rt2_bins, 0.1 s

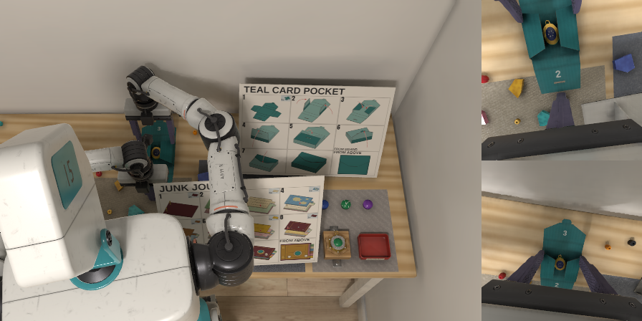R 555 -94 837, -14 3 -99, -20 -98 0, 90. L 380 -59 812, -2 0 -100, -20 -98 1, 0. Base. Camera -191 -219 2151, 43 -8 -90, -20 -98 -1

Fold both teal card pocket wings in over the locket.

0 128 128 127 128 128 128 36 128 128 128 128 128 128 254 128 128 128
